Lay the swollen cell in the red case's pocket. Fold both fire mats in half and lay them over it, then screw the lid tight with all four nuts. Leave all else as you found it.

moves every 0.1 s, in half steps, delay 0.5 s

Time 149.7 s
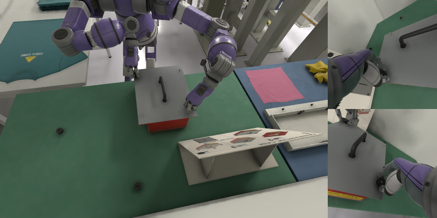C557 R468651402500600500492500400014t509533623i529563625m504561623r490544555e398610406 L536651350500600500577500564016t521470623i523440625m502440625r490457556e568611435

Lm504522487
hold
Li496517493m499519490
L502502499500500500500i496516493m500521489
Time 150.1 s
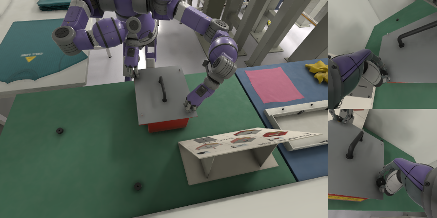C557 R468651402500600500487500401014t508533623i528562625m504561623r490544555e399608405 L536651350500600500580500560015t523470623i525440624m503441624r490457556e567612434

hold
hold
Lm498519491
hold
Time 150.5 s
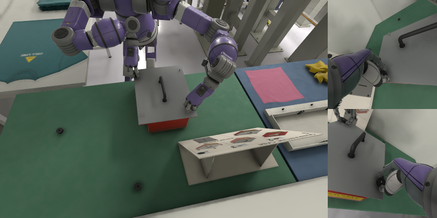C557 R468651402500600499491499400014t509533623i528563625m504561623r490544555e398609405 L536651350499600500578501562015t522470623i524441624m504439625r490457556e568611435

L502500499500500500500
hold
hold
hold
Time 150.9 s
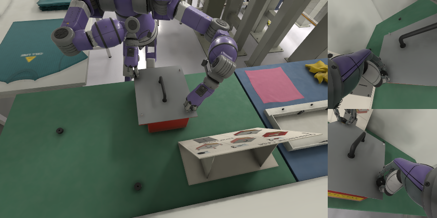C557 R468651402500600500491500400014t509533623i528563625m504561623r490544555e398609405 L536651350499600500577501563017t522472624i524441624m508439625r490457556e568611435

Lt491463483i497515494
L503502498500504500500t495482494i499508497m499509496
Lt499500500i499500500m500501500
Lt499501500i499499500m500499500
Lt498502500i499499500m501498500
Lt498502500i500499500m501497500
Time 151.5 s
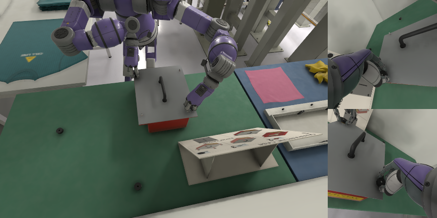C557 R468651402500600500491500400014t509533623i528563625m504561623r490544555e398609405 L536651350499600500577501564017t521471624i524441624m507438625r490457556e568611435

L502502499502498499500t498503500i500498500m501496500
L502502499500484500500t495504500i499494500m500493500r500502504
L502502499500470500500t493503500i499492500m500493500r500501505
L502502499501464502500t495501500i499492500m499494500r500501506
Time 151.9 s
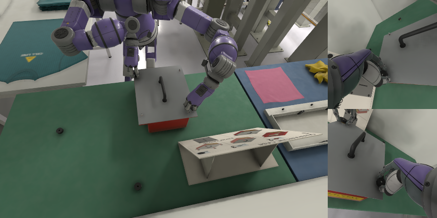C557 R468651402500600500491500400014t509533623i528563625m504561623r490544555e398609405 L536651350499600500578501563021t523473624i525438625m506437625r490457556e568611435

L502502499501462502500t496500501r500501506
L502502499500462500500t499497500i499500500m499500500r500501505
L502502499500462500500t501485497i499508499m500508498r500500501
L500502497500462500500t503472491i499515497m500514496r500500497
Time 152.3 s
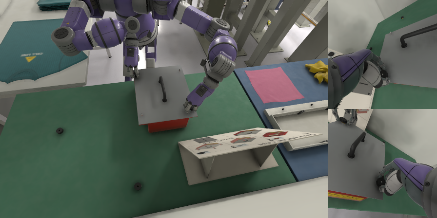C557 R468651402500600500491500400014t509533623i528563625m504561623r490544555e398609405 L536651350499600500573501568029t520477624i524434625m507432625r490459558e568611435

L500502497500462500500t504468488i499516496m500515495
L499500496499462498500t503476492i499509498m500507498r500500497
L499500496497460500500t504483495i499506499m500505499r500500497
L502500496498460501500t505491498i499501500m500501500
